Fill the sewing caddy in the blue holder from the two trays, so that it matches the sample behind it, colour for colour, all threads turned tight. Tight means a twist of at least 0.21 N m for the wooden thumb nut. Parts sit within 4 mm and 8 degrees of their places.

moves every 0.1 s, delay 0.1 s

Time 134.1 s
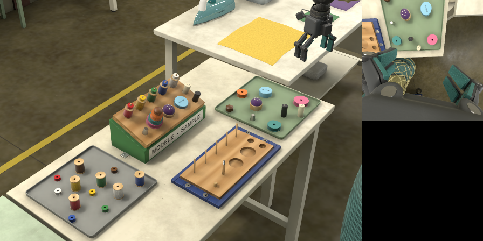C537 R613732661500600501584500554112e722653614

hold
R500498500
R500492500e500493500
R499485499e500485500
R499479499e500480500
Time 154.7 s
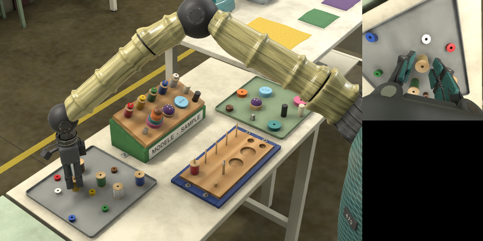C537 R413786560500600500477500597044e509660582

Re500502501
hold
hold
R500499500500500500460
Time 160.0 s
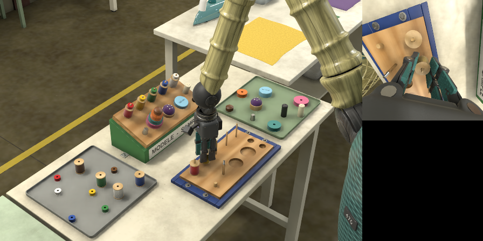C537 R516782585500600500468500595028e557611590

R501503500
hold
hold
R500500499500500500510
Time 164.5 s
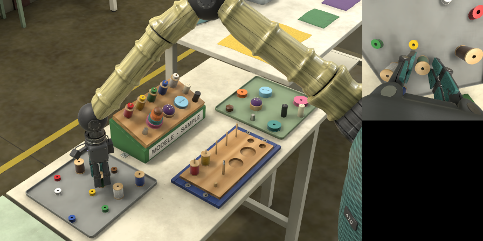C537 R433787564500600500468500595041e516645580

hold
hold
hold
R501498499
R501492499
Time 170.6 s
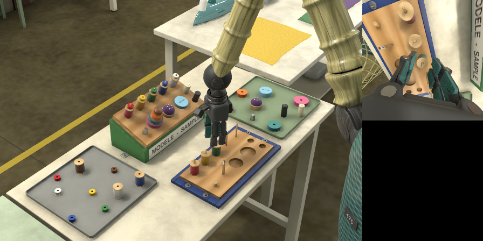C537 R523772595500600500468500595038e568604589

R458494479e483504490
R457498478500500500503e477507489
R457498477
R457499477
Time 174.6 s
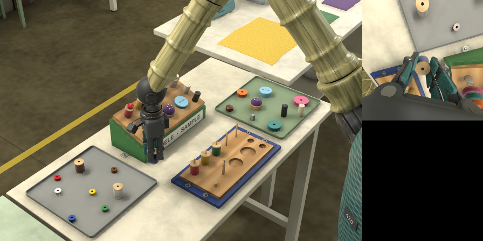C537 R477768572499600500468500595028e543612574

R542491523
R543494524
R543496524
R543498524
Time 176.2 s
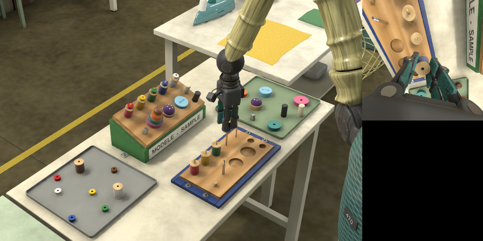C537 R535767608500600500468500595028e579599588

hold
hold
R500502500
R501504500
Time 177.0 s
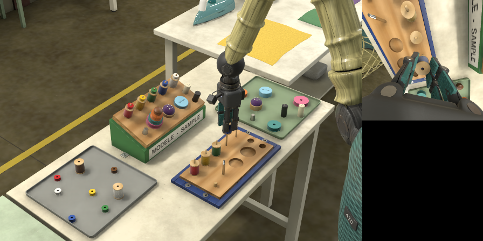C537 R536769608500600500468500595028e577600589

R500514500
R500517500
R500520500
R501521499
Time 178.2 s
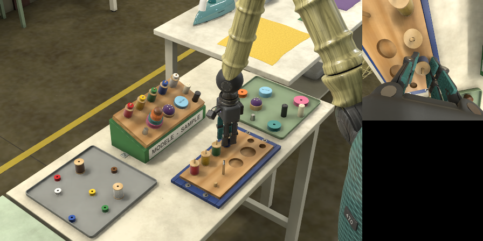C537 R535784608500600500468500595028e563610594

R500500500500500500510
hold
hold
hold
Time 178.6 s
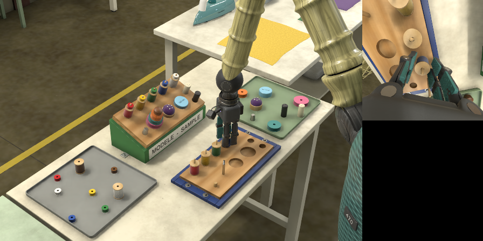C537 R535784608500600500468500595038e563610595

R500498499
R500493499
R501485499
R501475499
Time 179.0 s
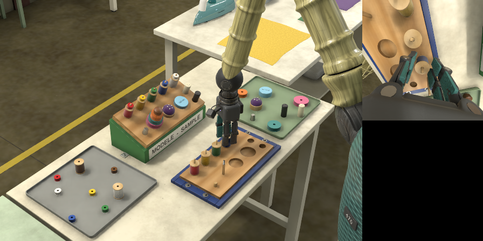C537 R535782608500600500468500595038e564609594

R498469497
R482474488
R465485477
R456494471
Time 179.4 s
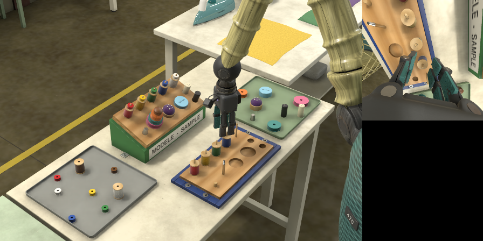C537 R530770605500600500468500595038e572602589

R454498470
R455498470
R455498470500500501503
R454499469500500501503
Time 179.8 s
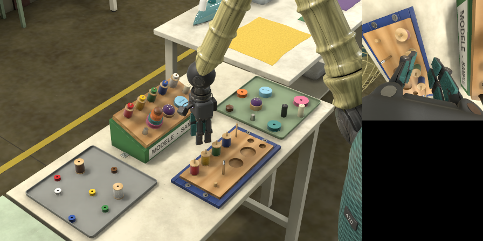C537 R510769592501600501468500595038e561603578

R454500469
R454501469
R454501470
R455501470
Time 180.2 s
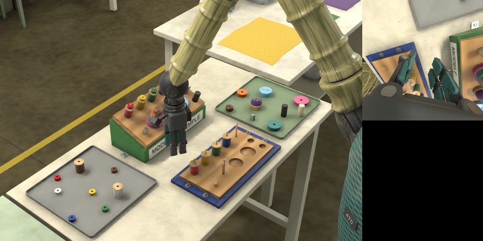C537 R490769578501600501468499595041e549606568

R454502470
R454503470
R454504470
R455507471
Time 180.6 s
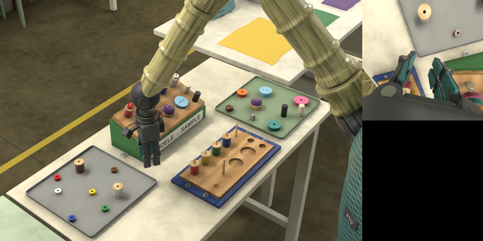C537 R469770565501600501468499595041e537612560

R458509472
R464511476
R472512482
R481513488
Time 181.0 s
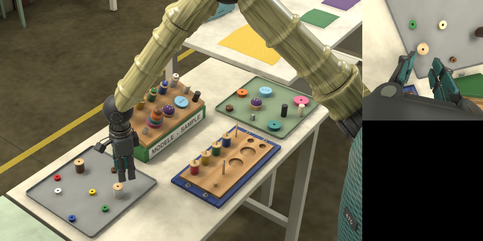C537 R452774554501600501468499595041e526621551

R489513492
R495509497
R498505499
R500502500
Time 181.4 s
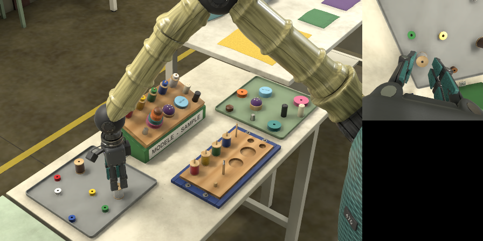C537 R447779551500600501468499595041e521626549

hold
hold
hold
R501506499
R501513499
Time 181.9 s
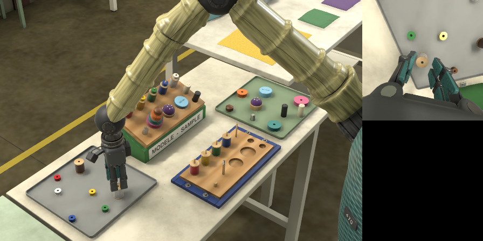C537 R447779551500600500468500595041e520626549

R501517499
R500516500
R500511500
R501506499
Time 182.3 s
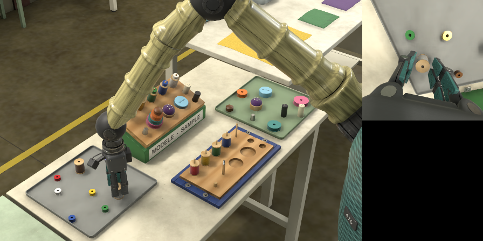C537 R447786551500600501468500595041e517631549

R501502499
hold
R500499500500500500460
hold
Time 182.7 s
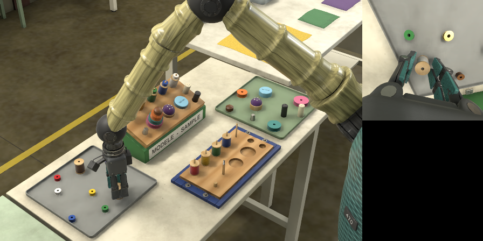C537 R447788551500600500468500595041e516632549

hold
hold
hold
R501493499
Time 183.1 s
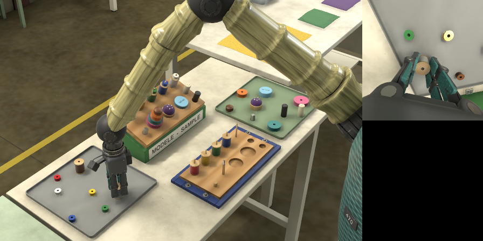C537 R447788551500600500468500595027e516632549

R501485500
R505476503
R511470507
R522468515
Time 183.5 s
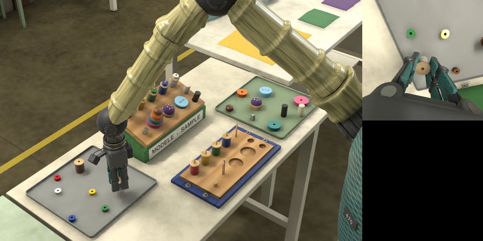C537 R449780552500600500468500595027e520627550

R532470523
R538476527
R541482529
R543488530
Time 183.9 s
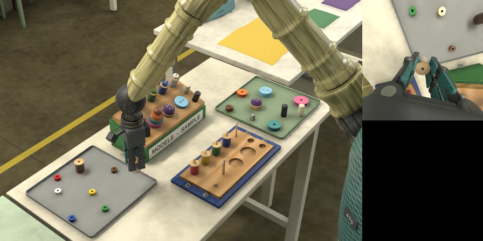C537 R463768562499600500468499595027e533615556

R544491531500500499500
R544494531
R544496531
R543497531
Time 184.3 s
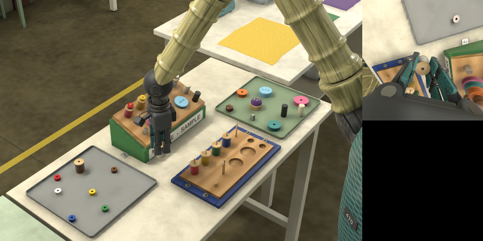C537 R483765576499600500468500595027e546607566

R544498531
R544499532
R544499531
R544500531
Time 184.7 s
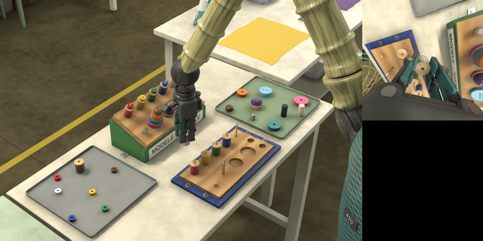C537 R502764590499600500468500595027e559602575

R543500531
R544500531
R544501531
R543502531
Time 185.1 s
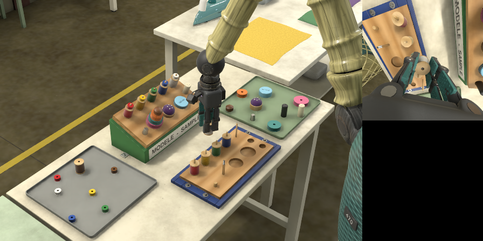C537 R522764603499600500468500595027e572600584

R542502530e516496505
R536502526e505496495
R529502521e499497494
R522502516e497499496
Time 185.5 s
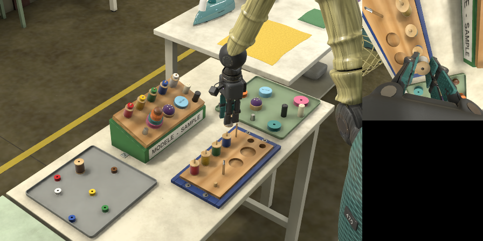C537 R539765615500600499468500595027e581599589

R515502512e497500499
R509503507e497501500
R505503503e498502501
Re498501500
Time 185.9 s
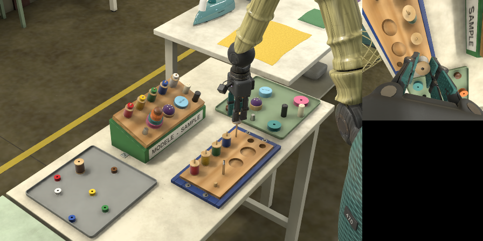C537 R545767620500600500468500595027e581599589

hold
hold
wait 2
R500501500
R500503500
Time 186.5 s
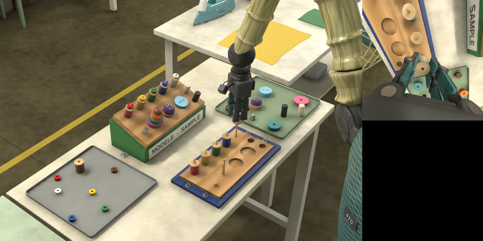C537 R545767620500600500468500595027e580599589

R500504500
R500505500
R500506499
R500509499
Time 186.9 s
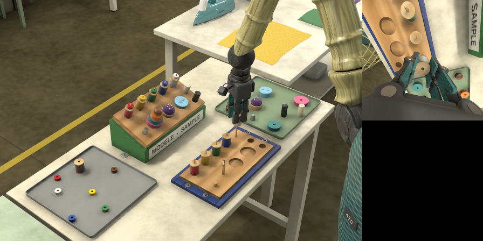C537 R545769620500600500468500595027e579600590

R500513499
R500517500
R500520500
R501521500
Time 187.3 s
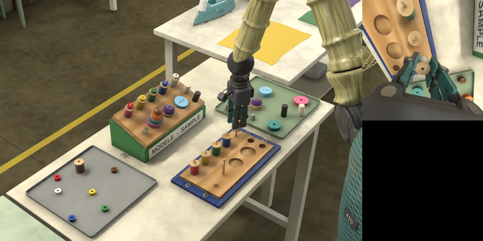C537 R545776620500600500468500595027e574604593

R501517500
R500512499
R500506499
R500503499
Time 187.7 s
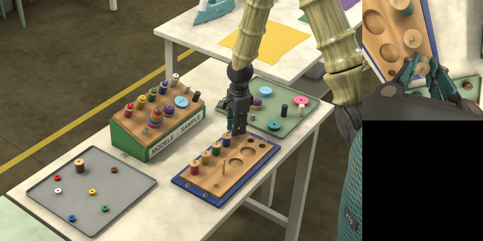C537 R545783620500600500468500595027e568609598

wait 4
R500500500
hold
hold
R500501500500500500511
hold
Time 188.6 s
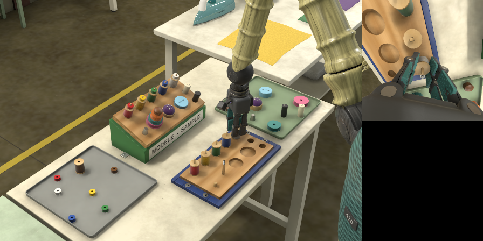C537 R545784620500600500468500595027e568610599

hold
hold
R500495499
R500489499
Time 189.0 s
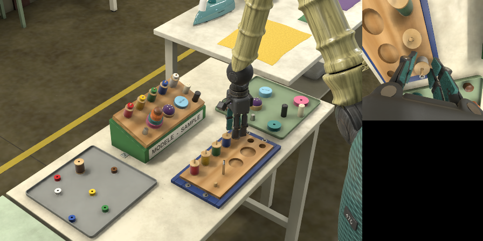C537 R545784620500600500468500595038e568610599

R500480499
R500471499
R492472491501502500500
R479481476500505500500
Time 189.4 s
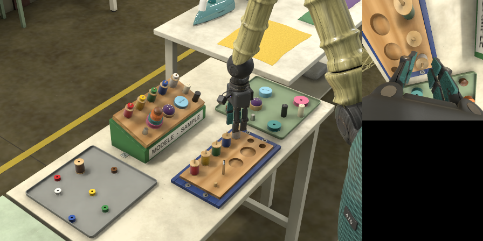C537 R544776620500600500468500595038e574604594

R467490466500507500500
R462496463500508500500
R461498463500509500500
R461498464499509500500
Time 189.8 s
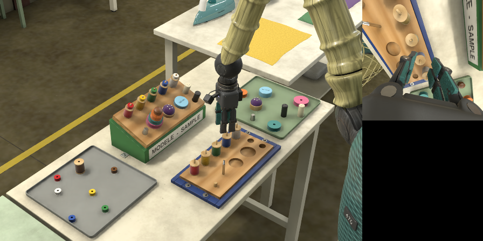C537 R532770607500600501478499597038e566600580

R459498465499509501500
R458500467499508501500
R456500469500508501500
R455500469500508500500e474508467
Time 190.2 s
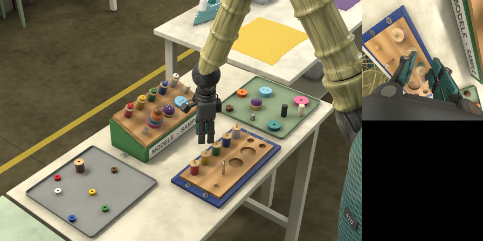C537 R514769592500600501491499600038e554602566

R454499471499509500497e475510469
R453500473499509501500
R452500476499508501500
R452500478500508501500
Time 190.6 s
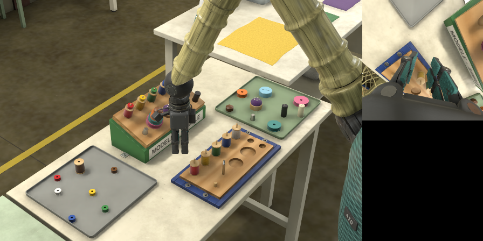C537 R493769579501600501504499600035e543606550

R450500480500509501500
R449501481500509501500
R449501484499508501500
R449501487499508501500
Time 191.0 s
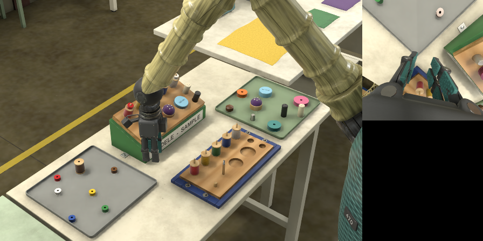C537 R471769570501600501517499598035e532613539

R448501490500509501497e476524481
R447502492500509501500e475527482
R446502494500508501500
R447503497500508501500
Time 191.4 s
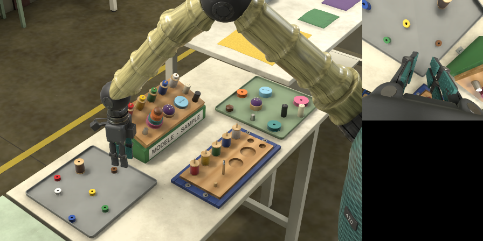C537 R448770565501600500530500595032e521624530

R447504500500508501500
R447505502500508501500
R447507504500509501500
R449508506500509501500
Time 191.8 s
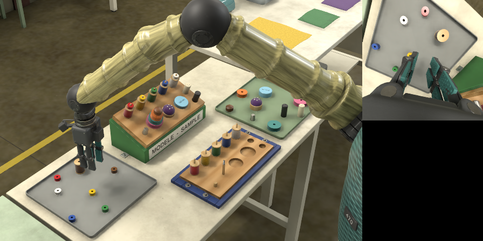C537 R424771565501600500542499591032e510639528

R455510508500507501500
R463511508500506501500
R472512507500505501500
R482512505501504502500
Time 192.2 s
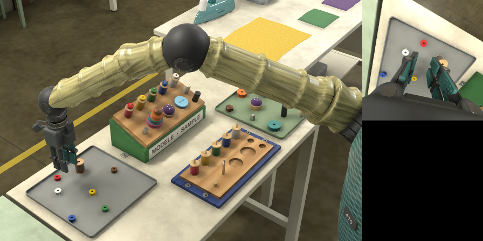C537 R404775567501600500552499585032e500657531

R490509503
R496505502500501501500
R500503501
hold
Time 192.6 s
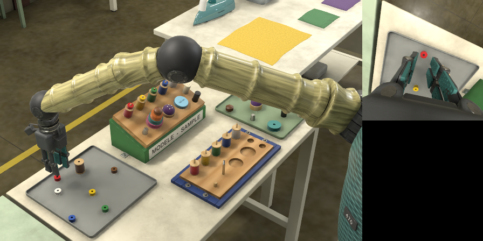C537 R398780569500600500555500583032e497664532

hold
hold
hold
hold
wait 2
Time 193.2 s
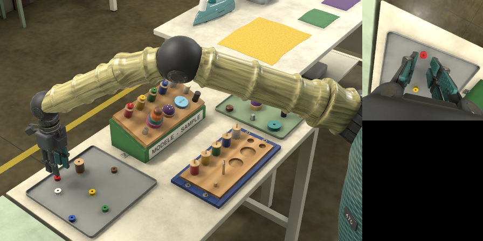C537 R398780569500600500555500583032e497664533

R501504499
R502510499e498506496
R501517499
R500521499
R501519500
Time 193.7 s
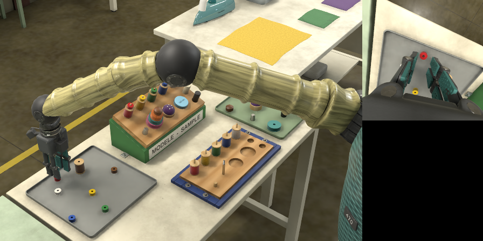C537 R399784569500600500555500583032e496667532

R501513500
R501507500
R501504500
R500502500
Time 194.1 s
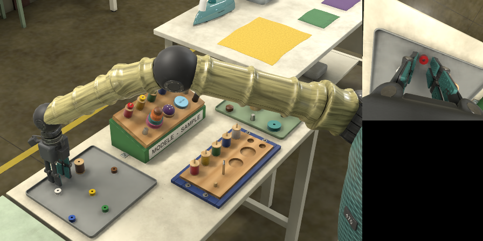C537 R399791569500600500555500583032e495671532

hold
hold
R501499499500501500468
hold
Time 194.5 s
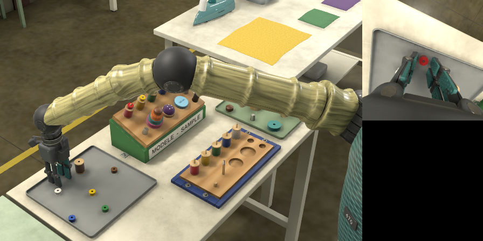C537 R399792569500600500555500583032e494671533

hold
hold
R500498500
R500493500
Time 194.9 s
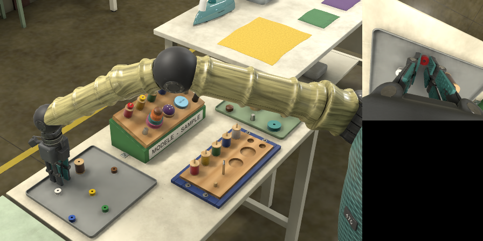C537 R399792569500600500556500583019e495671532

R501486499
R505477499
R510470499
R523467499
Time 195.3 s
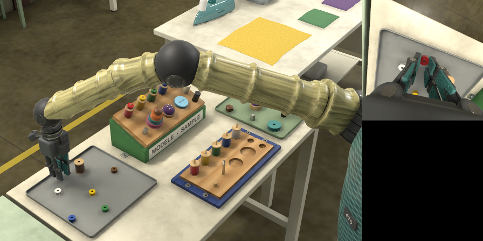C537 R400784569500600500556500583019e496667532

R535469499
R543474499e522456489
R547481499
R549487499
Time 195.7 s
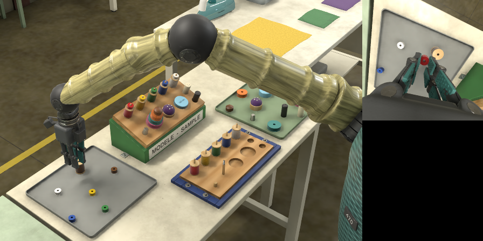C537 R416772568499600500556501583019e504648529

R550491499
R551493500
R551495500
R551497500
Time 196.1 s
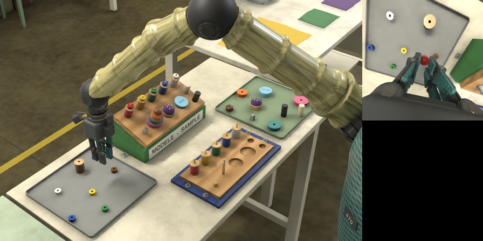C537 R438769568499600500556500583019e515631527

R551498500e521476499
R551499501e521477500
R551499501
R551500502
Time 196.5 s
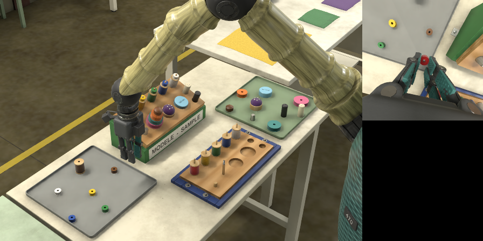C537 R461768569499600500556500583019e525620528

R550500503
R551500503
R551500503
R549501503
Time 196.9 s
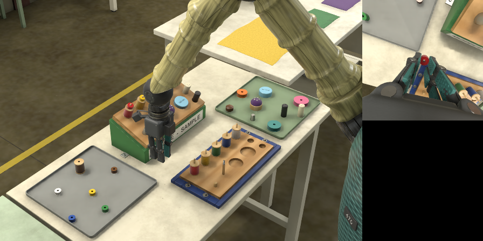C537 R483768570499600500556500583019e535610533

R547502503
R541502503
R534502502
R525503502
